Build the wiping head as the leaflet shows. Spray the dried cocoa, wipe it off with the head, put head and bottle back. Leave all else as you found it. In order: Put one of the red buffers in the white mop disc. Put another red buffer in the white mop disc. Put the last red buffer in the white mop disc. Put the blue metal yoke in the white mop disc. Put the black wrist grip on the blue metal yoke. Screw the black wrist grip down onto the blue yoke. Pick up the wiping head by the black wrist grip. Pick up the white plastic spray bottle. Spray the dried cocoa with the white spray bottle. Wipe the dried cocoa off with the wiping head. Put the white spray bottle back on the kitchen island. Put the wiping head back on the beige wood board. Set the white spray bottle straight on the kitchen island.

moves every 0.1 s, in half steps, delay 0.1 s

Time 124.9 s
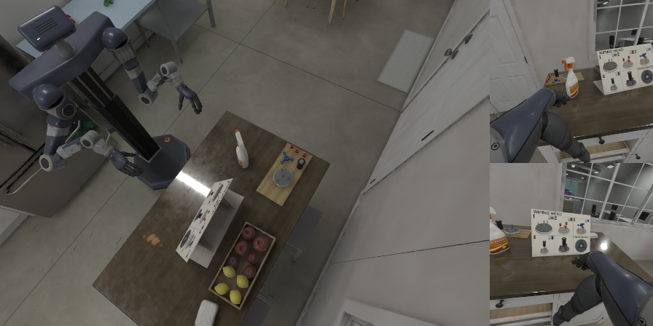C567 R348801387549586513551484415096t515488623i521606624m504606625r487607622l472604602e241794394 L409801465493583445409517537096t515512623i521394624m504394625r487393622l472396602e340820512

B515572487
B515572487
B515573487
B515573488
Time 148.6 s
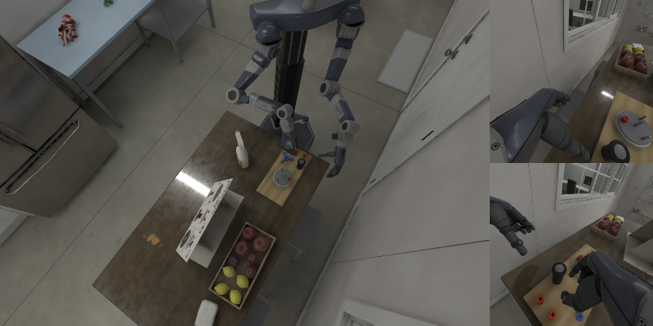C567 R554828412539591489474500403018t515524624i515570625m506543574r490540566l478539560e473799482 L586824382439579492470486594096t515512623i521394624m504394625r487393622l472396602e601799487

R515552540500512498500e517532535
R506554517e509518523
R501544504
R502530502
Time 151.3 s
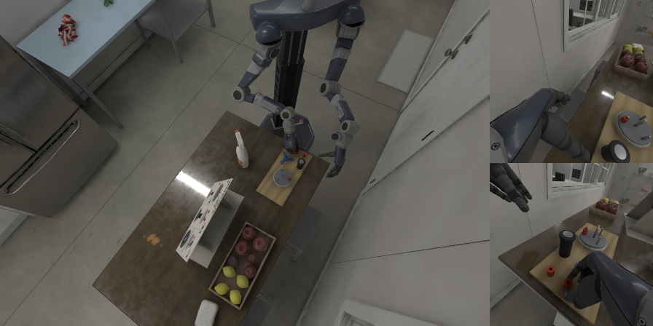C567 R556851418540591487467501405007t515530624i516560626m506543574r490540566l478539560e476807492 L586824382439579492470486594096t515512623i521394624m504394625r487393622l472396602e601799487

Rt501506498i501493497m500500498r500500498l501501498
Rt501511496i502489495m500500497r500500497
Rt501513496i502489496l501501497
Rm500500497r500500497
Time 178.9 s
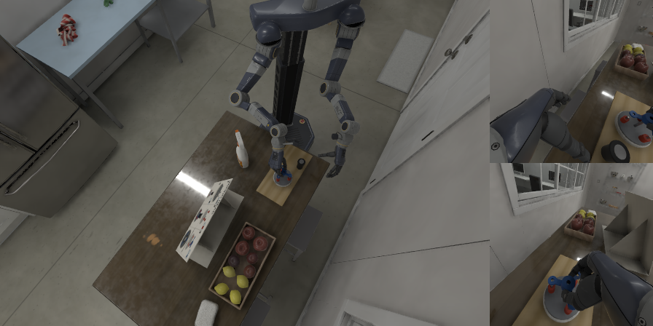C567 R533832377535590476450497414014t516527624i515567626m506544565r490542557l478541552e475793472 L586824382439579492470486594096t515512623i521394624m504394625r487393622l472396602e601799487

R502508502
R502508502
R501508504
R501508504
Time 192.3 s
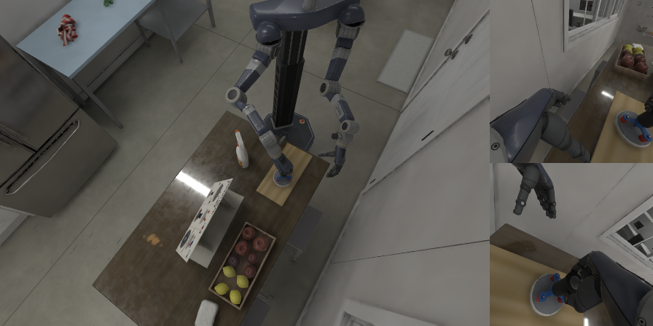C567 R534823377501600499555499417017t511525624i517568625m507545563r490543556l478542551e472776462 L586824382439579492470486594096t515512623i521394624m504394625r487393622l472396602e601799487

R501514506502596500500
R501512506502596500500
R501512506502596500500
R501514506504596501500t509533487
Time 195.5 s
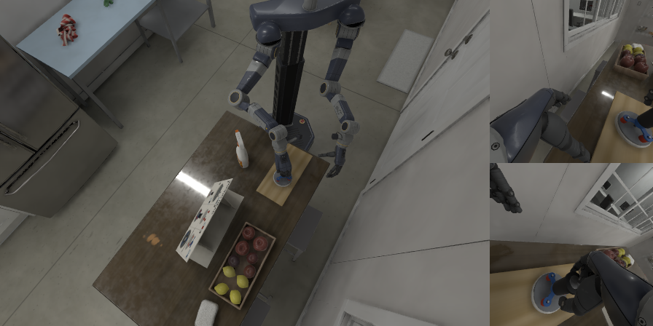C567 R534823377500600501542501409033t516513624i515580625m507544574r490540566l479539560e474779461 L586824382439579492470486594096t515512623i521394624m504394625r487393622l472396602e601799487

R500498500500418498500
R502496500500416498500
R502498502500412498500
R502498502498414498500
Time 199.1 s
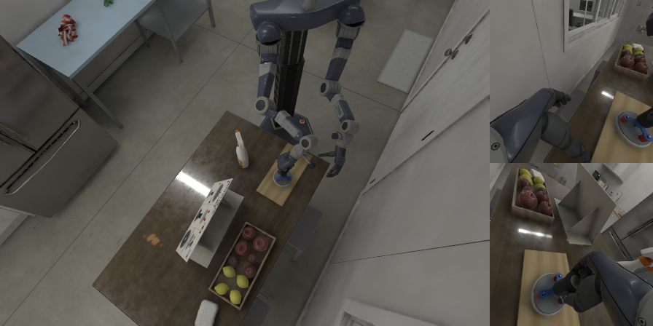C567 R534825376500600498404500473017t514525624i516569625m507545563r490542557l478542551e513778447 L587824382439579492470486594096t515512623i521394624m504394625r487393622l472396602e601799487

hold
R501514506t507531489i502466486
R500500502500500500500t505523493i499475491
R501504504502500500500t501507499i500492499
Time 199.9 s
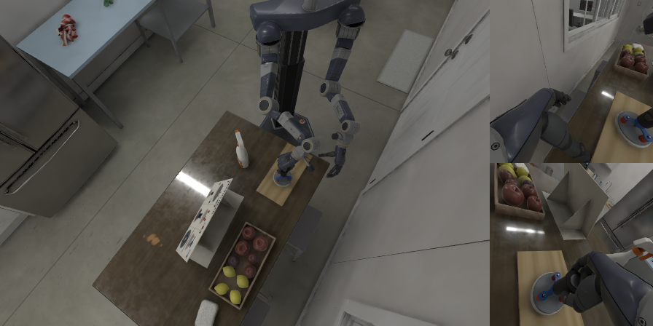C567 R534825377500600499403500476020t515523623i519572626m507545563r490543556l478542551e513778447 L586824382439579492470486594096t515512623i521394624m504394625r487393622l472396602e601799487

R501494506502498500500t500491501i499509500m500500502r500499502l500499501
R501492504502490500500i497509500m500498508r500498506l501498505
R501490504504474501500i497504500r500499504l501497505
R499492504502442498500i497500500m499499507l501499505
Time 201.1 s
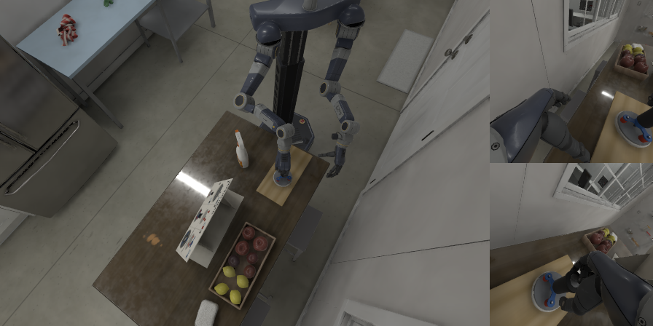C567 R534823378499600502513502401033t515514624i515580626m506543574r490540565l479539559e478785462 L586824382439579492470486594096t515512623i521394624m504394625r487393622l472396602e601799487

R500498502499414496500
R500498500500414498500e498472484
R502496500500414498500
R502496500500414498500
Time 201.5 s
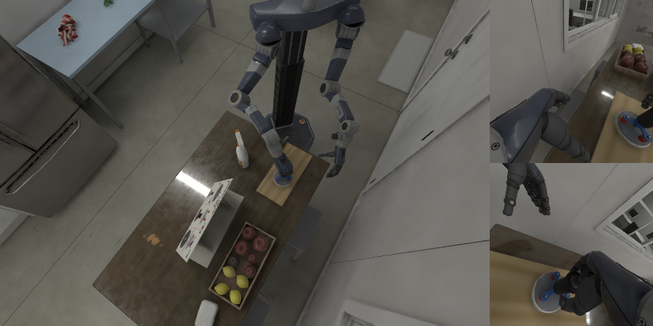C567 R534823377499600501572502431033t515514624i515580626m506543574r490540566l479539559e477780460 L586824382439579492470486594096t515512623i521394624m504394625r487393622l472396602e601799487

R502498502500410498500
R502498502500424498500
R504496503500460498500
hold
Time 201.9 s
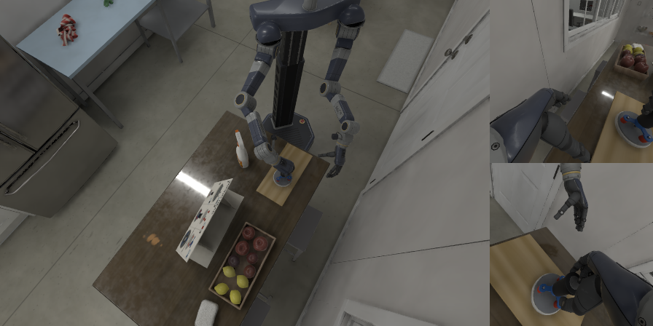C567 R534823377500600502598501482033t515514624i515580626m506543574r490540566l479539559e487774451 L586824382439579492470486594096t515512623i521394624m504394625r487393622l472396602e601799487

R499498506
hold
Rt501505500i500495500
R504500499496502499500
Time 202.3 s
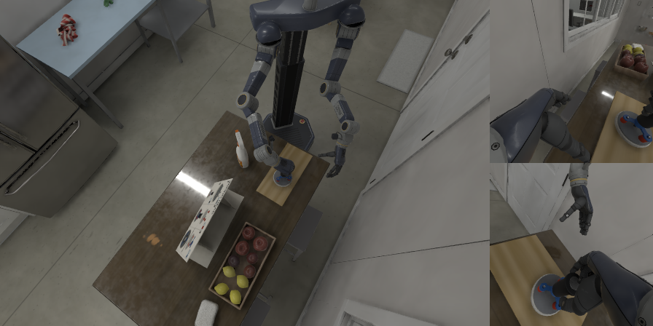C567 R534823377500600502599500483033t515514624i515580626m506543574r490540566l479539559e487774451 L586824382439579492470486594096t515512623i521394624m504394625r487393622l472396602e601799487

Rt500505500i499495500
R502498502t500504500i500494500
Rt500504500i500494500
Rt500504500i500494500
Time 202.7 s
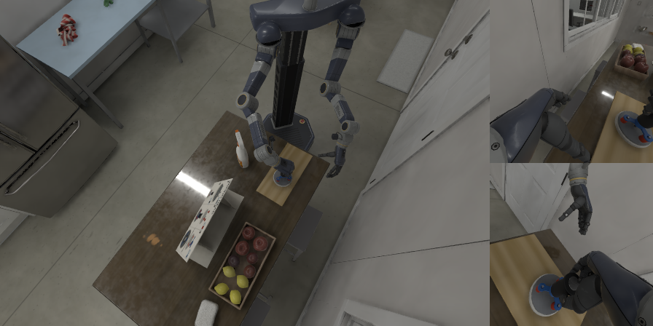C567 R534823377500600500598500483023t515520624i515573626m506543574r490540566l479539559e487775452 L586824382439579492470486594096t515512623i521394624m504394625r487393622l472396602e601799487

Rt500504500i500494500
Rt500499500i500494500
R502502502500518502500t500511498i501488497m500501499r500500499l500500499
R502508502500556502500t502525493i503476491m500500497r500500497l500500497
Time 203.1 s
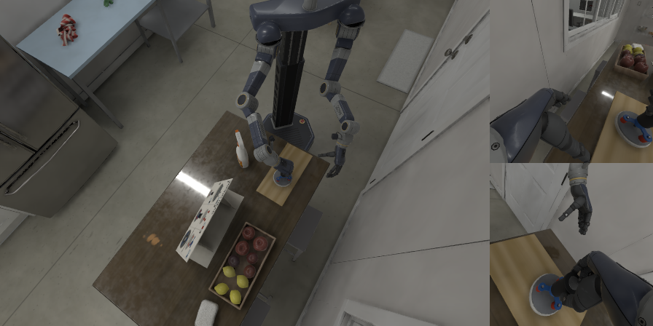C567 R534823377500600500598500481020t515520625i515568626m506543574r490540566l479539559e486776453 L586824382439579492470486594096t515512623i521394624m504394625r487393622l472396602e601799487

R499512504500582502500t504537487i505467485
R497514504500592500500m500500497r500500497
R499512504500592500500m500500497r500500497l501501498
R501512504500592500500t507534488m500500497l501501498
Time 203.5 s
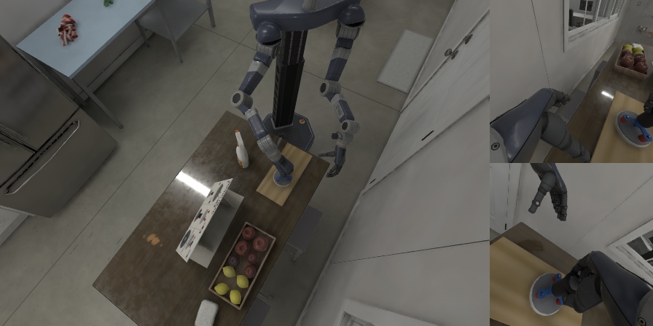C567 R534824376500600500569500428017t512524624i518567625m506543571r490540562l479539556e477783462 L586824383439579492470486594096t515512623i521394624m504394625r487393622l472396602e601799487

R501514504500594500500m500500497r500500497l501501498
R503514505502594500500t509533488m500500497l500500498
R503514505502592500500m501500497r500501497l500500498
R503514505502592502500
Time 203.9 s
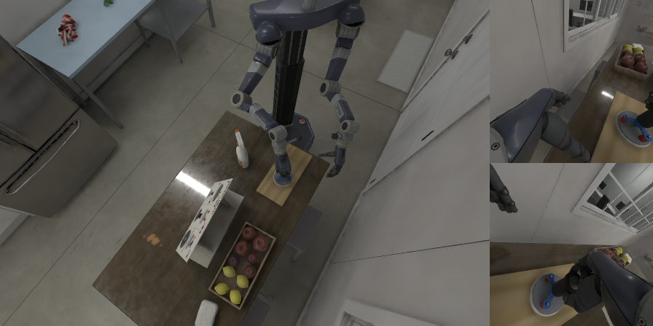C567 R534824376501600499506499400016t511524624i518567625m506543567r490540559l479540554e482787461 L586824382439579492470486594096t515512623i521394624m504394625r487393622l472396602e601799487

R503514506502594502500t510534488m500500497l500501498
R503514505502594500500
R503514505502592500500m500501498r499501499
R503514505502592500500
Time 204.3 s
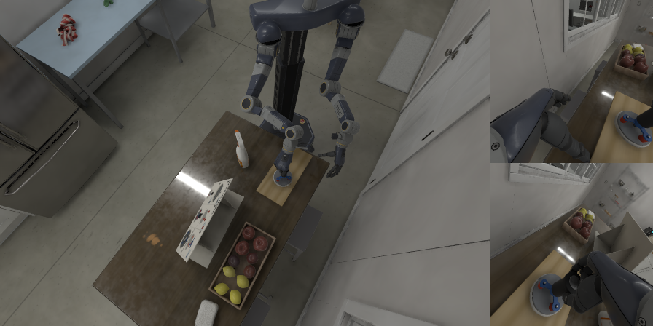C567 R533824376501600499440500420017t512524624i518567625m506543564r490541557l478541552e498786454 L586824382439579492470486594096t515512623i521394624m504394625r487393622l472396602e601799487

R505514505504594501500t511534488m500501499
R505514505504588501500r500501499
R505514505502554502500
hold
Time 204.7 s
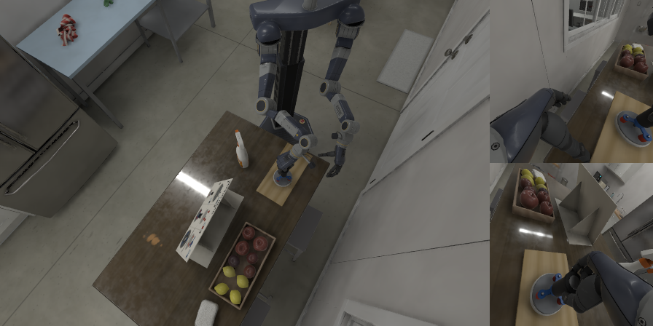C567 R533824376500600499404500473017t514524624i518567625m506545563r490542556l478541551e515780448 L586824382439579492470486594096t515512623i521394624m504394625r487393622l472396602e601799487

R505514505
R505514505502500498500
R500500500500500500500t507526492i502474490
R504504501t502509498i500491498
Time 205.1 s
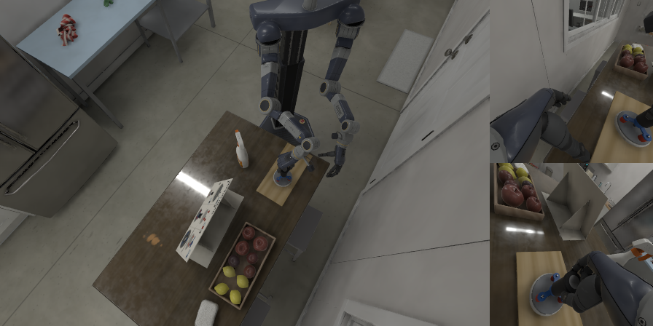C567 R533824377500600499403499476017t516524624i518567625m506545562r490542556l478541551e515780448 L586824383439579492470486594096t515512623i521394624m504394625r487393622l472396602e601799487

R505510505502500500500t499500500i500501500
R505508507t499498500i500502500
R503504505t500496500i501502500
R501496504t500495500i501502500
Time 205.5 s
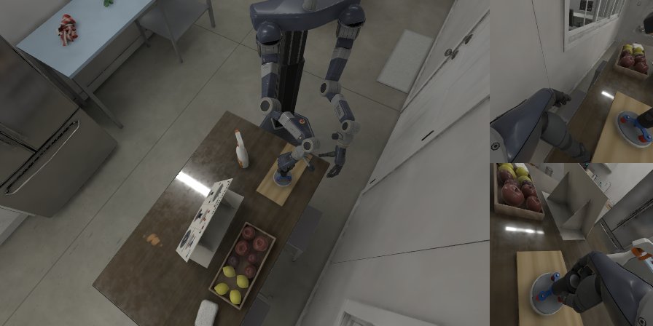C567 R534825377499600499403499476021t515522624i518571626m506545562r490542556l478541551e516780448 L586824382439579492470486594096t515512623i521394624m504394625r487393622l472396602e601799487

R501492506500498498500t500491500i499509500m500499505r500500503l500499502
R501492506502490498500t500493500i498510499m500498507r500499504l500498505
R499494504502476498500t500496500i497506499m500499509r500500505l500499504
R500494502502446498500i498501500m500500506r500499504
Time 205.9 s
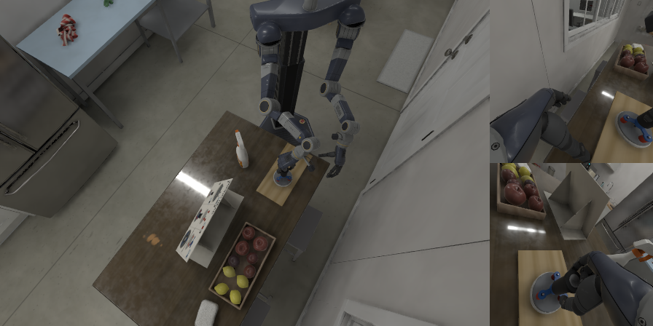C567 R534824377500600501404501470033t515514624i517580625m506543568r490542559l478540555e512781449 L586824382439579492470486594096t515512623i521394624m504394625r487393622l472396602e601799487

R499496504500416500500m500501504r500500503l500500502
R499496504498404500500e414532537
R501496504500402498500m500500502r500500502
R501498504500402498500r500500502l501500502
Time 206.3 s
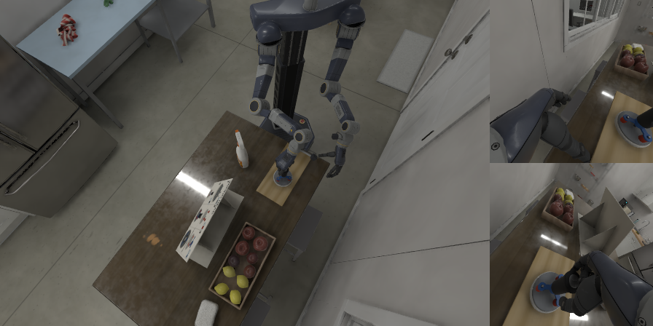C567 R534823377500600501440501420033t515513624i515580626m506544573r490542563l478540557e495788456 L586824382439579492470486594096t515512623i521394624m504394625r487393622l472396602e601799487

R502498502498402498500e432510537
R502498502498402498500r500499501
R500498502498404498500r500499501
R500498502500406498500l500499501
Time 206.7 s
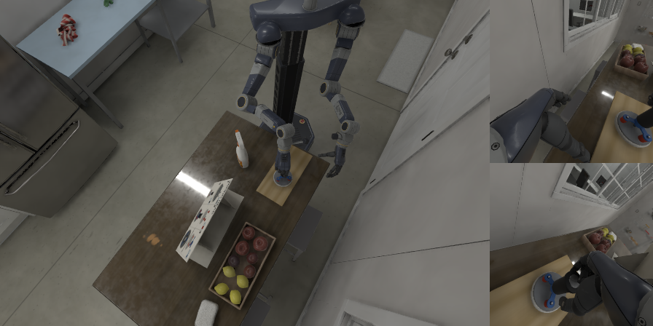C567 R534823377500600501512501401033t515513624i515580626m506543574r490541565l479540559e482790464 L586824382439579492470486594096t515512623i521394624m504394625r487393622l472396602e601799487

R500498500500410498500
R500498500498412498500
R502496500499410496500
R502496500500408498500
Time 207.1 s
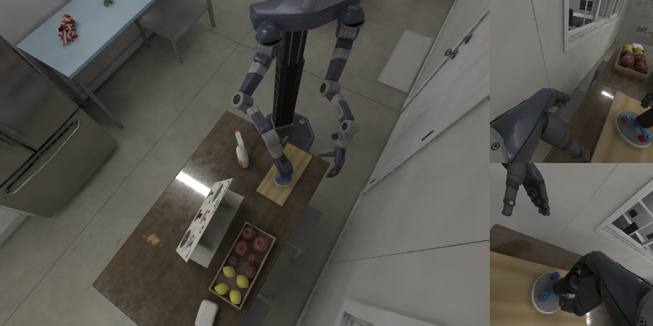C567 R534823377500600501573501431033t515513624i515580626m506543574r490540566l478539560e481785460 L586824382439579492470486594096t515512623i521394624m504394625r487393622l472396602e601799487

R502498502500408500500
R504498503498428498500
R504496503498466498500
hold
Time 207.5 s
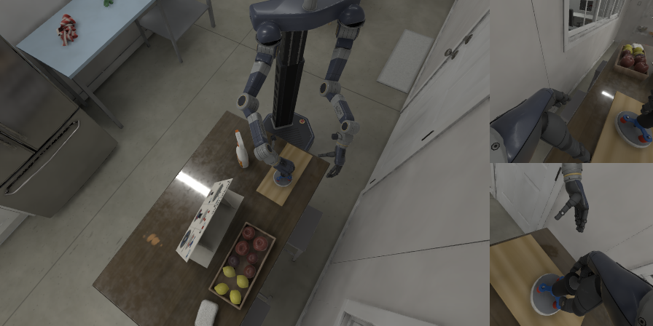C567 R534823377501600501598499483033t515513624i515580626m506543574r490540566l478539560e489777452 L586824382439579492470486594096t515512623i521394624m504394625r487393622l472396602e601799487

hold
R499498506500500500500
hold
hold
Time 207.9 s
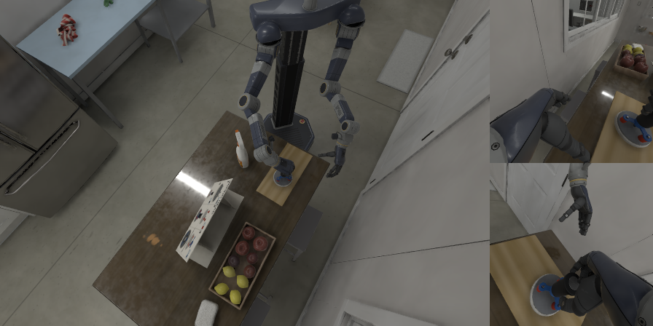C567 R534823377501600501599499484033t515513624i515580626m506543574r490540566l478539560e489777452 L586824382439579492470486594096t515512623i521394624m504394625r487393622l472396602e601799487

Rt500505501i500495500
R502500502498500502500
R500500502t500505500i500495500
Rt500505500i500494500
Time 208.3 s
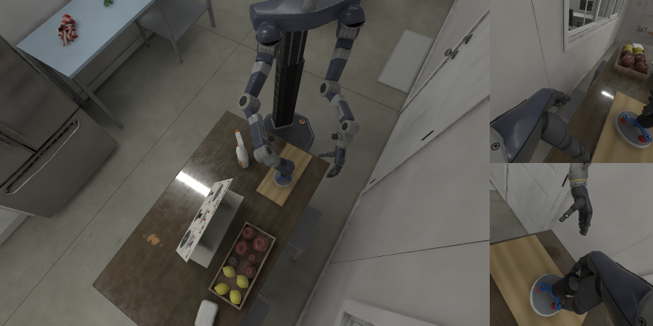C567 R534823377500600500599500484027t515518625i515576626m506543574r490540566l478539560e489777452 L586824382439579492470486594096t515512623i521394624m504394625r487393622l472396602e601799487

Rt500505500i500494500
Rt500504500i500494500
R504498503500502502500t500505500i500494500
R502500502t500502499i500497499
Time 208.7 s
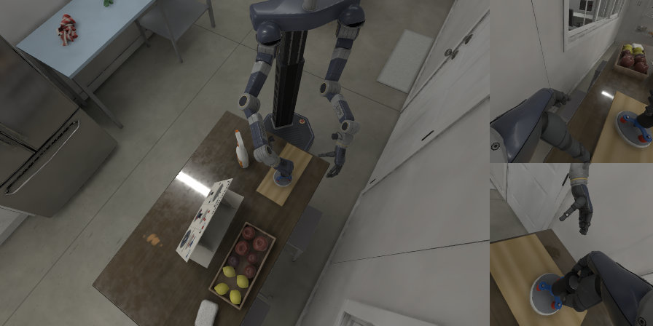C567 R534823377500600500599500483020t515522625i515570626m506543574r490540566l478539560e489777452 L586824382439579492470486594096t515512623i521394624m504394625r487393622l472396602e601799487

R499504504500522500500t501515496i502486496m500500498r500500499l501501499
R499508504500560500500t502528491i504474490m500500497r500500497l501500497
R499510504500584502500t504536487i505466486m500500497l501500497
R499510504500592500500m500500497r500500497l501500497
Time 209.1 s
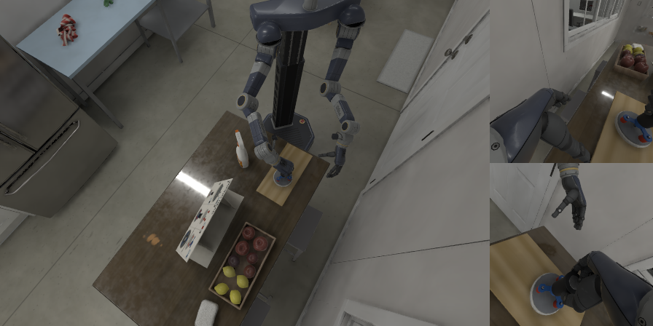C567 R534824377499600500589501455017t514524624i517568625m506543572r490540564l479539558e483784459 L586824382439579492470486594096t515512623i521394624m504394625r487393622l472396602e601799487

R499510504500594500500m500500497r500500497l501500497
R501512504500594502500m500500497
R501514504500592502500t506533488m500500497r500500497l500500498
R499514504500592500500
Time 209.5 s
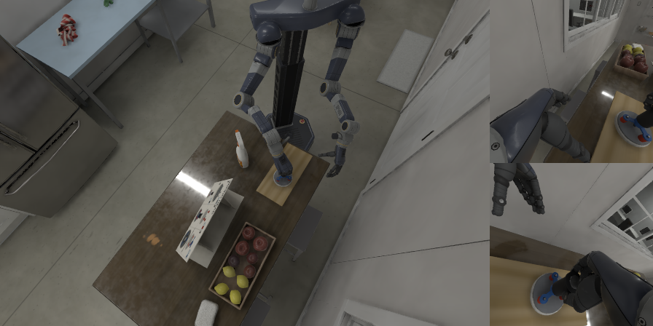C567 R534824377500600500539500408016t513525624i516568625m506543569r490540561l479539555e483791465 L586824382439579492470486594096t515512623i521394624m504394625r487393622l472396602e601799487

R499514504502594500500m500500497r500501497l500501498
R499514504502594500500
R501514504502594502500m500500497l500501498
R499516504502594502500m500501498r499501498l500501499
